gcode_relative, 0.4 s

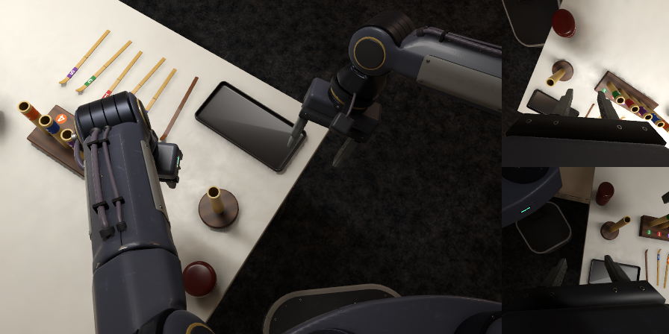R 426 137 216, -27 30 -92, 43 89 16, 72. L 403 409 206, 2 -1 -100, 19 98 -1, 46. Camera 168 269 901, 33 -3 -94, -10 -100 0

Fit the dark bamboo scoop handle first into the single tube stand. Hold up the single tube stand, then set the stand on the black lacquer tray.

T1 G91 G1 X-5.6 Y37.9 Z-15.0 A6.1 B10.0 C-10.5 S65.1
T2 G91 G1 X52.5 Y2.9 Z-24.4 A-0.4 B-0.6 C-4.9 S35.3
